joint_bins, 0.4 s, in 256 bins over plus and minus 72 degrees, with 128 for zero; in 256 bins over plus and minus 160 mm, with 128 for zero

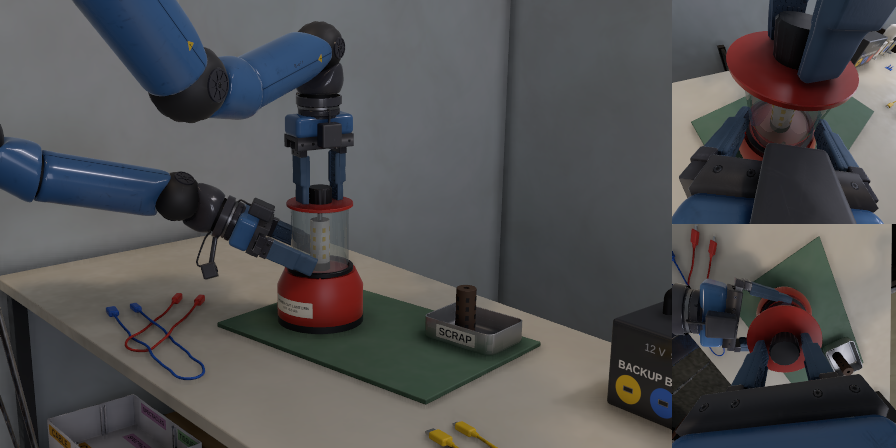R joints -23 37 62 0 -100 124, 602 7 215, 0 0 -100, 98 -19 0, 47. L joints -12 4 72 64 -27 -74, 588 16 117, 71 -57 -42, -63 -77 -1, 94. Torso joints 801. Base. Camera -302 -1194 570, 59 76 -26, 79 -61 0

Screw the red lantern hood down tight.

128 128 127 128 128 43 129 128 128 128 128 128 128 255 128 128 128 128
